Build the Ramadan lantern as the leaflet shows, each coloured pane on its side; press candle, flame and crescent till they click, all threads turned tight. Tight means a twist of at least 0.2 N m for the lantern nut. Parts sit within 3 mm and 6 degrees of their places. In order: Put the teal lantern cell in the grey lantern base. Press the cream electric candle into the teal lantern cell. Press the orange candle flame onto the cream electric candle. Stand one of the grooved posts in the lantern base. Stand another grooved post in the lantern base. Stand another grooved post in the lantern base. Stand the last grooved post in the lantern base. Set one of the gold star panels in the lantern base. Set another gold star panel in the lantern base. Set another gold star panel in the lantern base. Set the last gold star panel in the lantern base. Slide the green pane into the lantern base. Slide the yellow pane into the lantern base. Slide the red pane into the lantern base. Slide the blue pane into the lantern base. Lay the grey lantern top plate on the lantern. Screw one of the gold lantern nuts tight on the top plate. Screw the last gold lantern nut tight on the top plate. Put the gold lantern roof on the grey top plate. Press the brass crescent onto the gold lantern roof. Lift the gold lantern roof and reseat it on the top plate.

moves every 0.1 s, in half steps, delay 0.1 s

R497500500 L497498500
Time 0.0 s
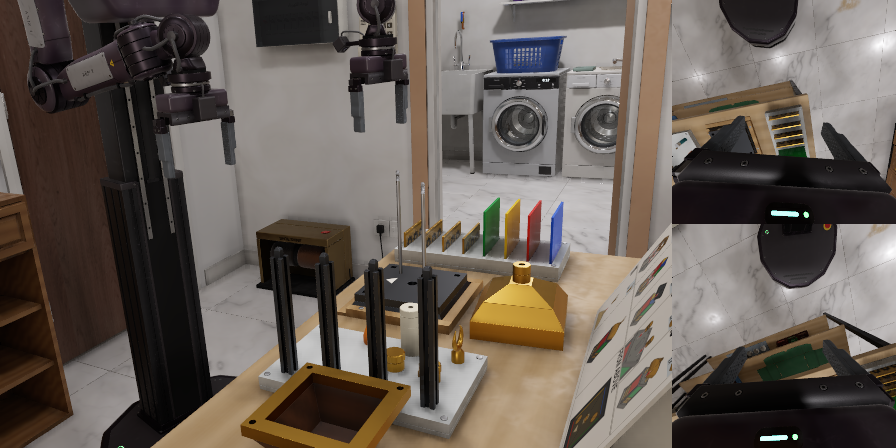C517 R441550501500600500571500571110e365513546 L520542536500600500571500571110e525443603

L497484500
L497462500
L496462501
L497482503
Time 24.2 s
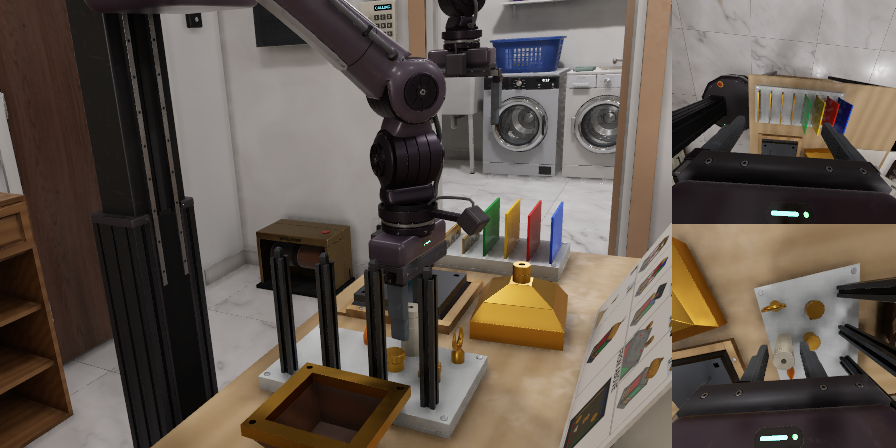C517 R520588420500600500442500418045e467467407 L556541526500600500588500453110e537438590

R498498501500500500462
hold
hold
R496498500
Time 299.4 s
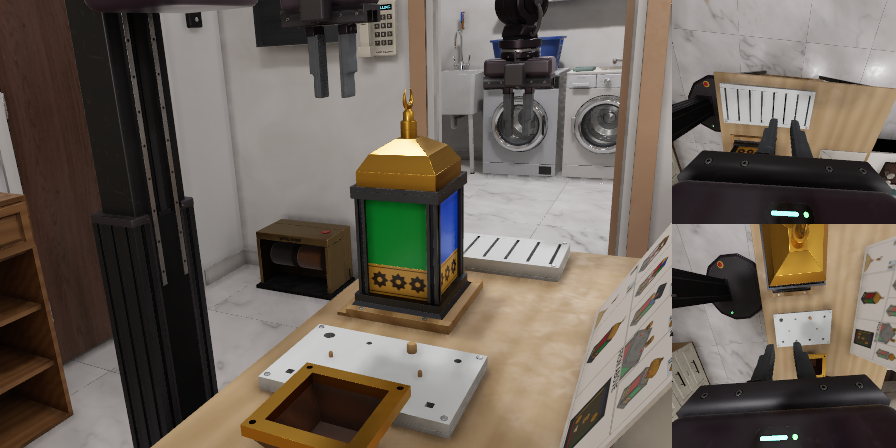C517 R499517438500600501589500453026e449420392 L578546514500600500588500453018e544436568

hold
hold
hold
hold
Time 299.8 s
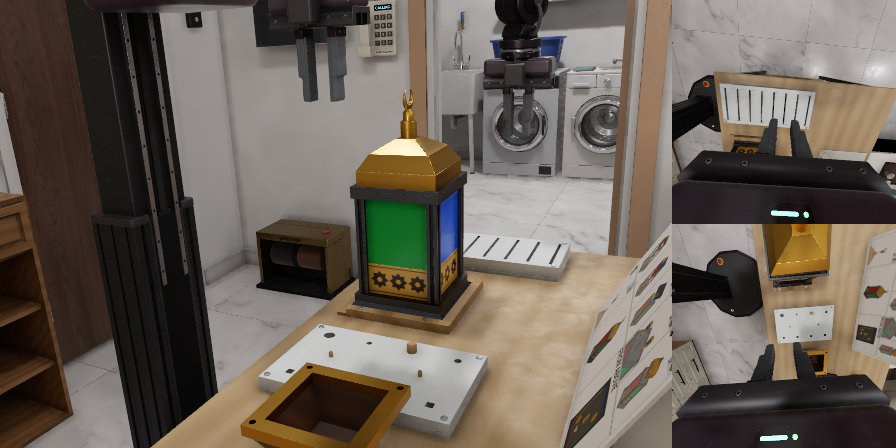C517 R497518435500600500589500454026e446420390 L578546514500600500588500453018e544436567

hold
R503514468500502500504 L485486491499500498507
R511530433500502500509 L469472481500500500514
R515538416 L452456467500500500500
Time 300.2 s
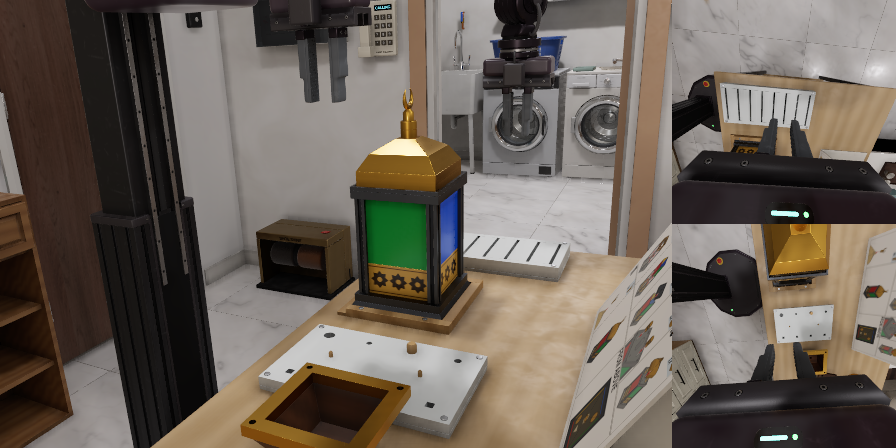C517 R498520431500600500588500453026e444422389 L577544513500600500588500453018e544435568

R514540415500500500514 L438442456500500500522
R514538419 L430436453
R512534429 L430436453500500500515e499470478
R506518460 L429440451e499470470
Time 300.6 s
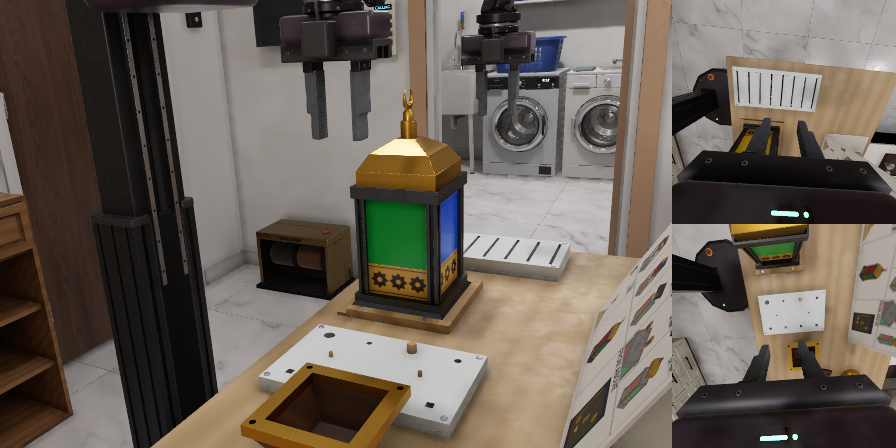C517 R502528414499600500588501453040e441426387 L565533504500600500588500453040e544431568

R500504487499500498500 L428444447500500500504e500472461
L427452445e501480453
L424460440e499482445
L424470434e494474428
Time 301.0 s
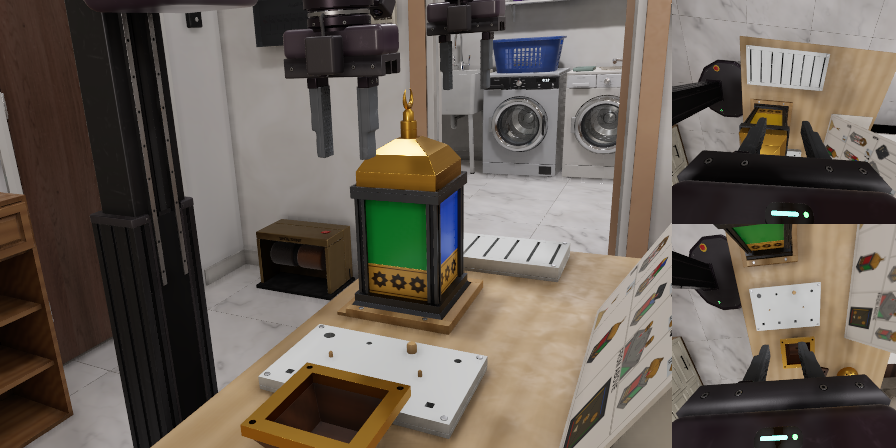C517 R503530409500600500588500453040e440427387 L548520491501600500588499453049e543424558

L426480430e490476421
L428488429e490490419
L434494433
L451500450
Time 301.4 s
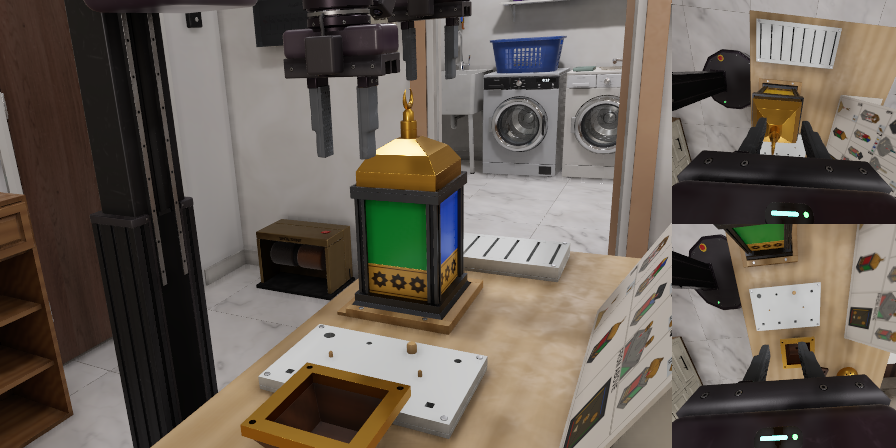C517 R503530409500600500588500453040e441427387 L532516475501600500588499453049e541420541

R498498505 L469500470
L483500488
L495498498
L499498503
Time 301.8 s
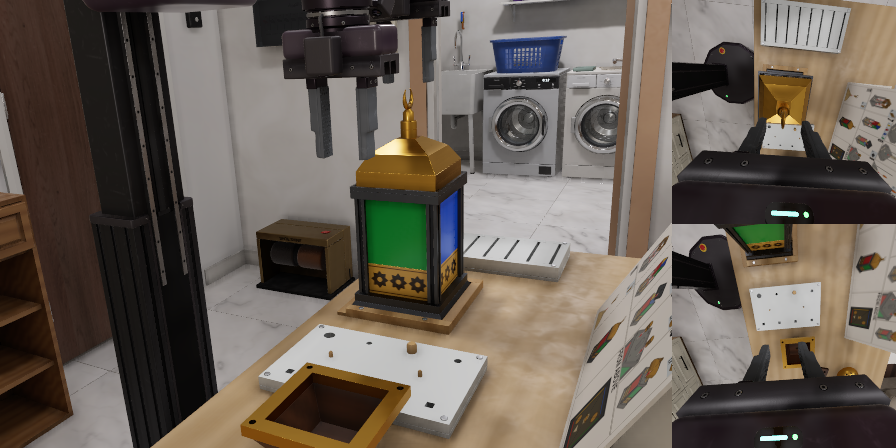C517 R503531409500600500588500453040e441427387 L526517468501600500588500453049e540421536

hold
hold
hold
hold
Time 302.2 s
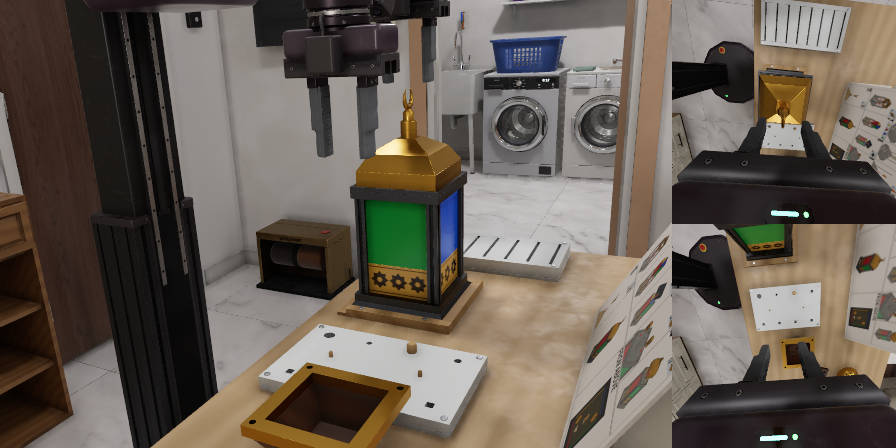C517 R503531409500600500588500453040e440427387 L526517468500600500588500453049e540421536

R500498504
R501498506
hold
hold
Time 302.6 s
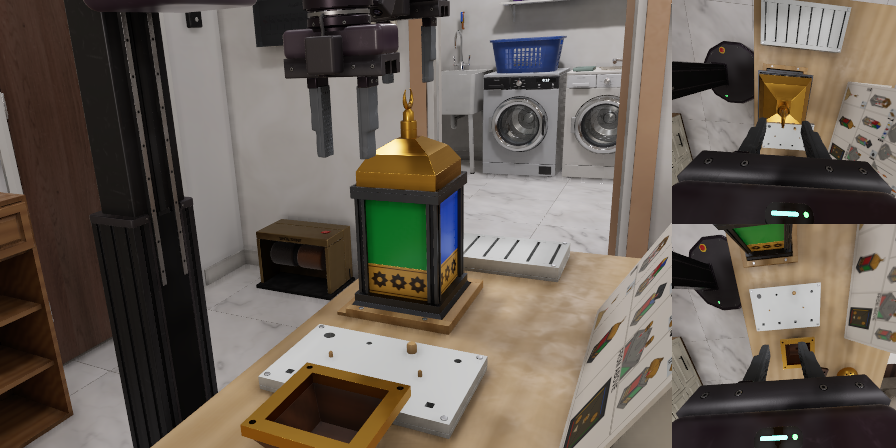C517 R503531409500600500588500453040e441427387 L526517468500600500588500453049e540421536

hold
L499524503
L499550503
L498560505
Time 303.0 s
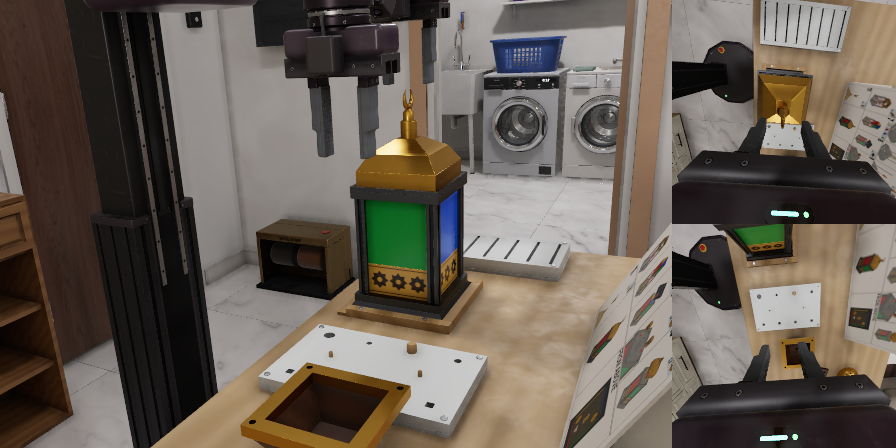C517 R503530409500600500588500453040e441427387 L526519468501600500588500453049e540422536

L500558504
L500550504e499522487
Re508496503 L497538503e497518488
L499518503
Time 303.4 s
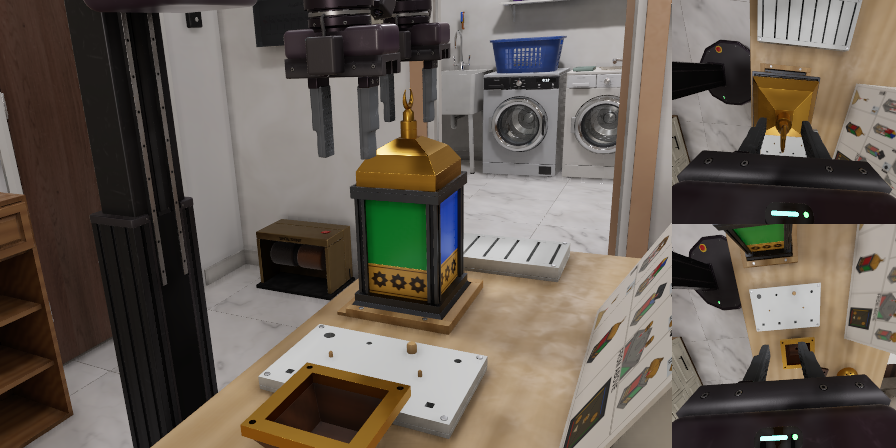C517 R503531409500600500588500453040e441427387 L526532468500600500588500453049e541429533

hold
hold
L497498503500500500460
L497498503500500500460
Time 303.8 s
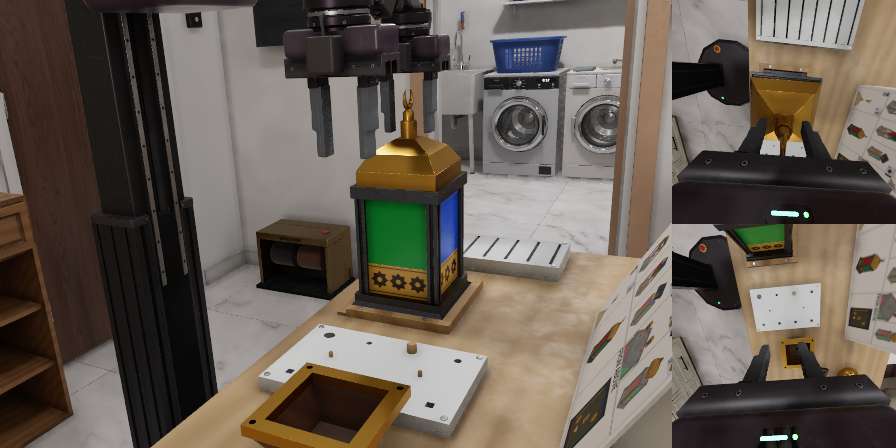C517 R503531409500600500588500453040e441426387 L526534468500600500588500453049e541431533

L499498503500502500460
L499498503
L499498503500500500462
hold
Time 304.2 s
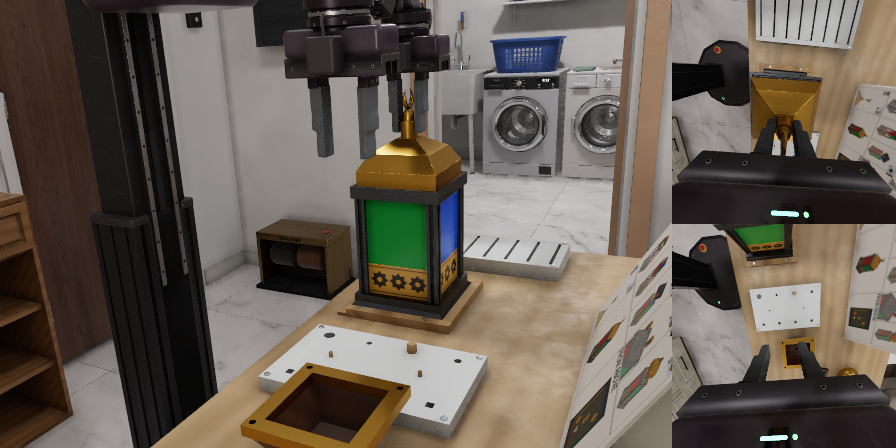C517 R503531409500600500588500453040e441426387 L526534468500600500588500452024e541430532

hold
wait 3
L499486503
L500470504
L503452512
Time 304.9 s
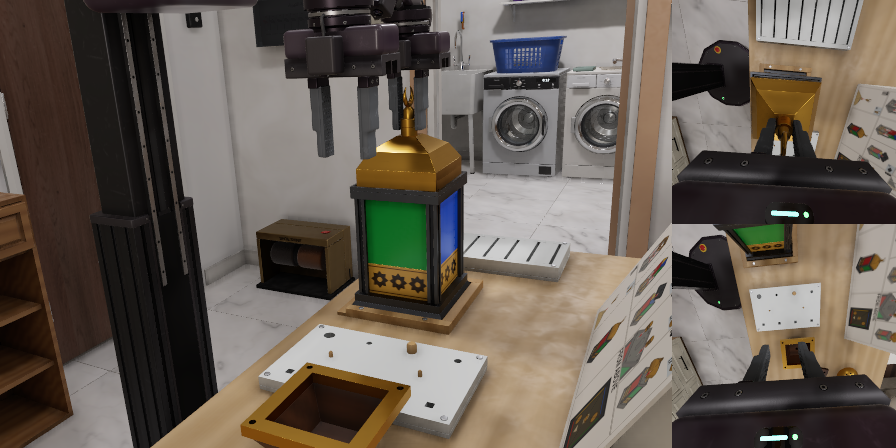C517 R503531409500600500588500453040e441426387 L526532468500600500588500452023e541430533

R499498507 L507440521
R507498521 L518444540
R517498538 L527460560e508472560
R532500560 L537478577e508484571
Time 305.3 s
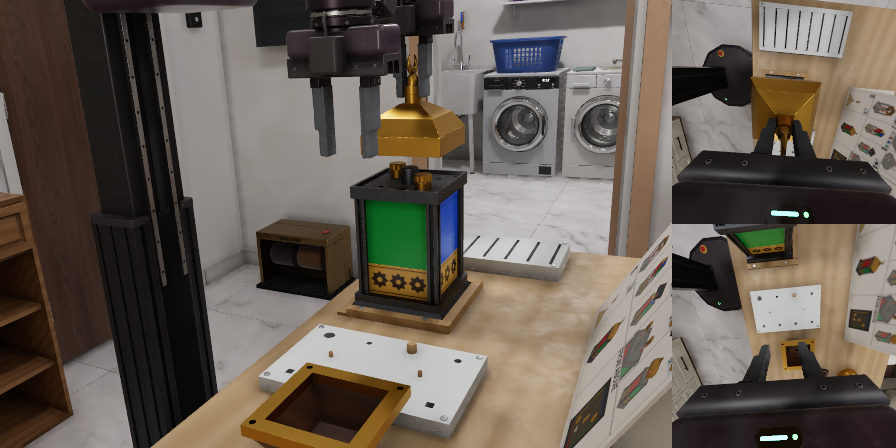C517 R504531411500600500588500453040e442426387 L529521474501600500588500452023e542424540

R542500578 L543492586e507494578
R543500586 L545498589e502496582
R543500586 L544498588e498498582
R543502584 L543498586e493500580
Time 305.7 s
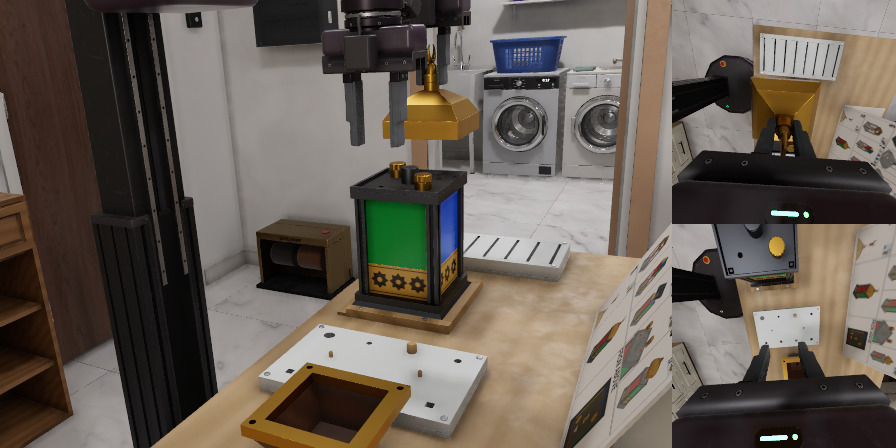C517 R513531428500600500588500453040e455427393 L539520492500600500588500453023e543421558

R543500584 L542498587e488502580
R543502584 L540496583e485506573
R541506580 L538498579e482506567
R534518570 L532498565e484504551
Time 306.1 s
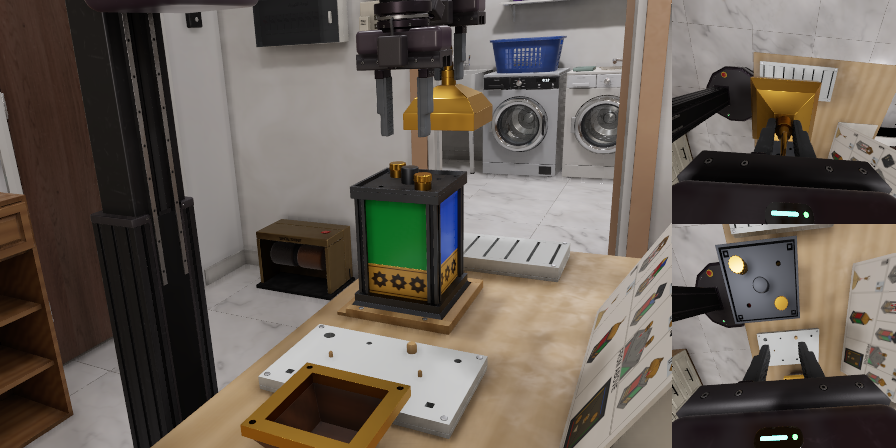C517 R524532447500600500588500453040e470429404 L549520511500600500588500452023e540422577

R527528556 L523498545
R515532533 L509496520
R506528513
R499516503 L496496495
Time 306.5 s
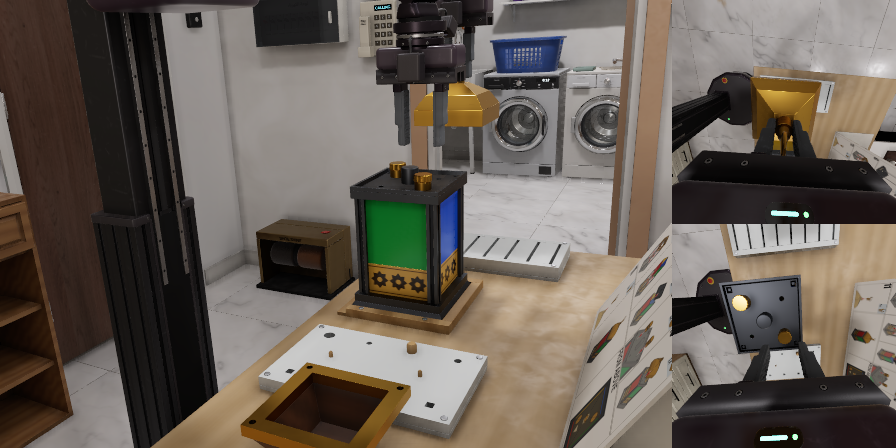C517 R529538457499600500588500453040e479433414 L553520520500600500588500452023e537423586

R497506497
hold
R496498502
L496498502
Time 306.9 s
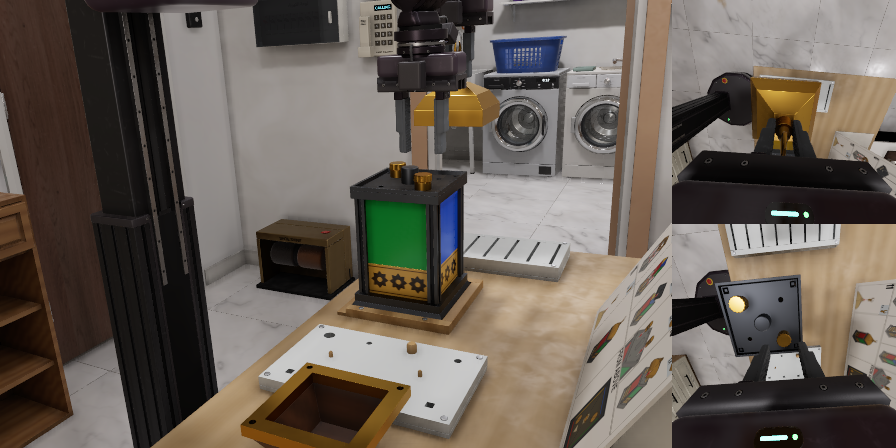C517 R529540457500600500588500453040e479435415 L553520519500600500588500452023e537423586

hold
hold
hold
R496498495 L496496495
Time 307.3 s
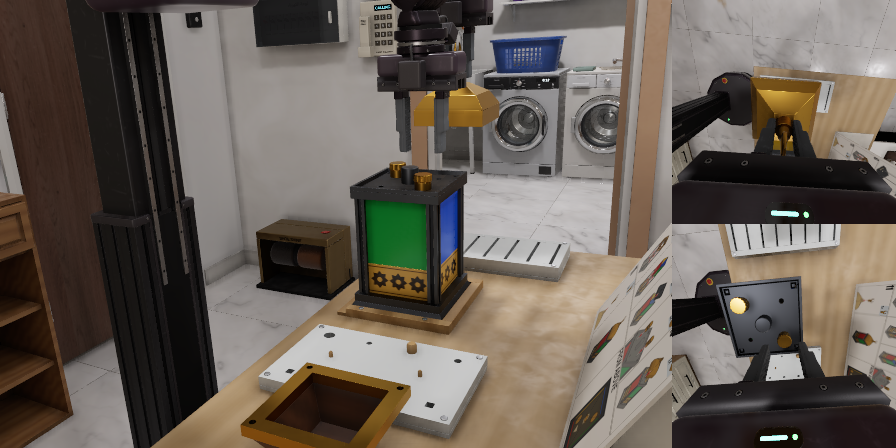C517 R530540458500600500588500453040e479435415 L553520519500600500588500453023e537423586

R495498494 L495496494
R493500494
R495500498
hold
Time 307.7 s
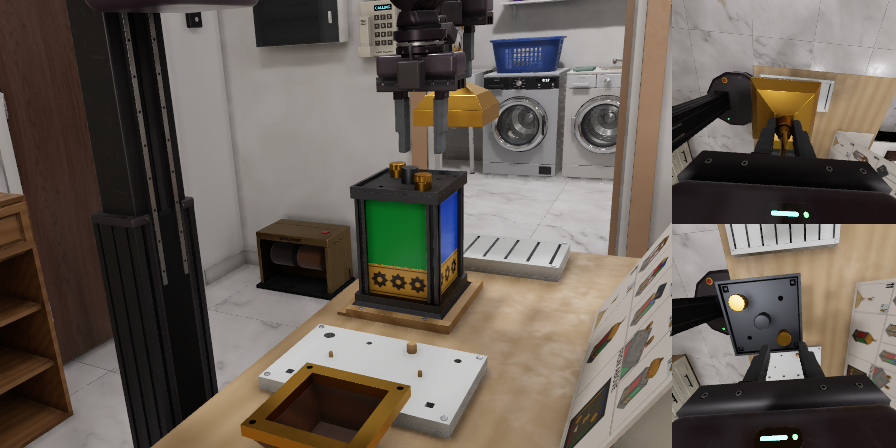C517 R529540457500600500588500453040e479435414 L553520519500600500588500453023e537422585

hold
R496520500
R496542500
R497550499
R498546501
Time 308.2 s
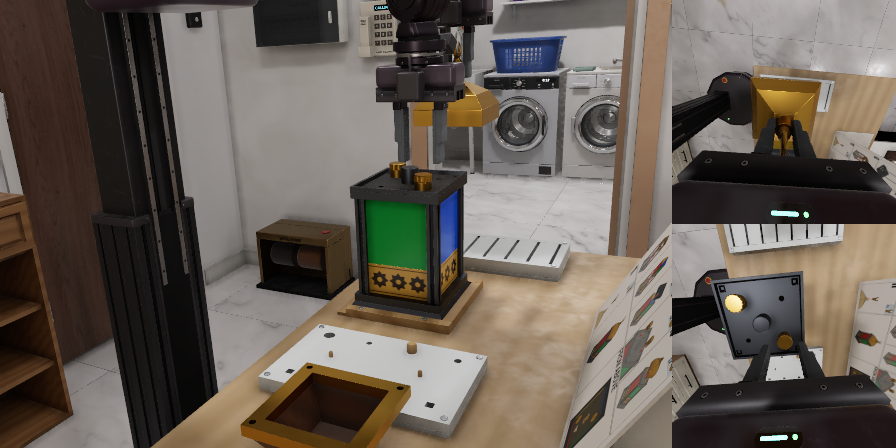C517 R529544457500600500588500453040e480438415 L553520519500600500588500453023e537423585

R498528501
hold
hold
R495498498500500500460
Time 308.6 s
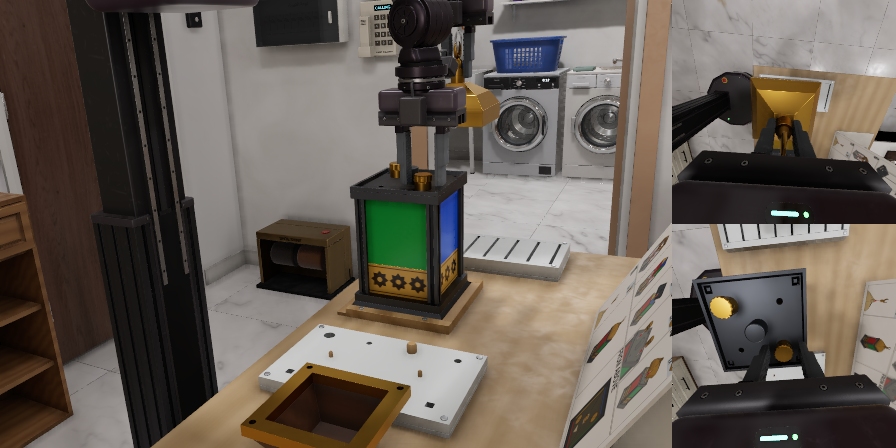C517 R529551457500600500588500453040e481442416 L553520519500600500588500452023e537422585

hold
hold
hold
hold
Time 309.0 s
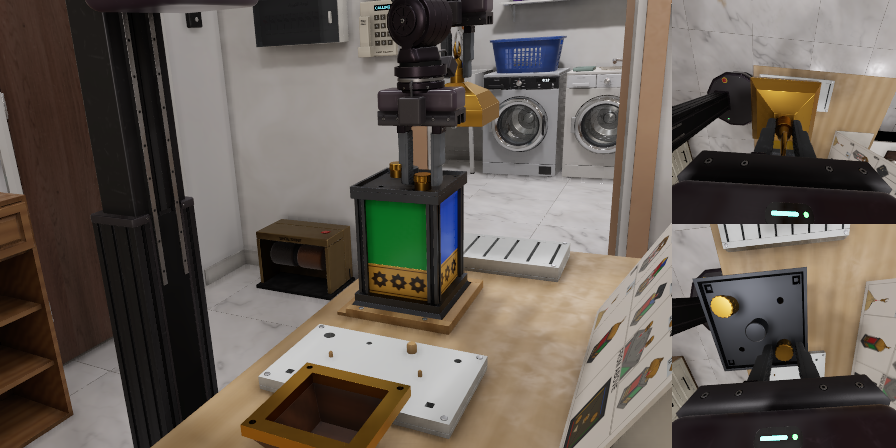C517 R529551457500600500588500453025e481442416 L553520519500600500588500453023e537422585

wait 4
R496498502
R497498503
hold
hold
hold
